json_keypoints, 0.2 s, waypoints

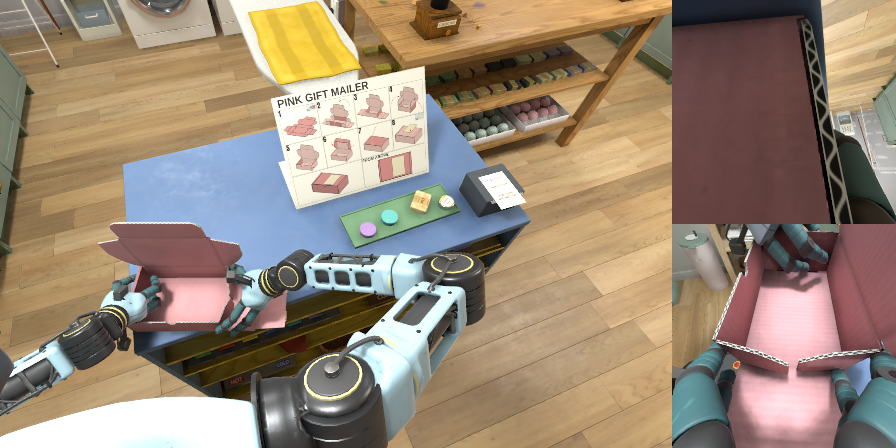R 393 -77 828, 15 73 -67, 98 -19 1, 112, tips 19 -65 131, 19 88 117, -19 62 132, -19 -64 132. L 482 104 832, 75 -20 -64, 31 95 7, 5, tips 18 19 133, 19 -3 127, -19 -14 132, -19 28 134. Base. Camera 26 -212 1627, 53 -17 -83, -27 -96 2
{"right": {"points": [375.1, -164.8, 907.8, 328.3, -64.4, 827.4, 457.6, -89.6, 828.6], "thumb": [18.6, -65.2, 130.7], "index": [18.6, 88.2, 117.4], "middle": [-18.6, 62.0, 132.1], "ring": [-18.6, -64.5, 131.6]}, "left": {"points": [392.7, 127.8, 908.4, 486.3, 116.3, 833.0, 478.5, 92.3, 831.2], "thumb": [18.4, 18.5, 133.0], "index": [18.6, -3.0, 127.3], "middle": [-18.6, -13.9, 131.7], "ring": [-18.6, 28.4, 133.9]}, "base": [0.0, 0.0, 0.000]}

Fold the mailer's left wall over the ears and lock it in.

{"right": {"points": [375.8, -163.6, 905.1, 327.6, -63.7, 824.9, 457.1, -88.0, 825.0], "thumb": [18.5, -62.2, 132.0], "index": [18.6, 81.6, 121.7], "middle": [-18.6, 66.6, 130.6], "ring": [-18.6, -64.6, 131.5]}, "left": {"points": [391.9, 130.0, 901.8, 486.9, 113.6, 829.6, 480.6, 94.7, 828.4], "thumb": [17.6, 13.4, 131.6], "index": [18.6, 2.9, 123.9], "middle": [-18.6, -13.8, 131.7], "ring": [-18.6, 27.7, 134.0]}}
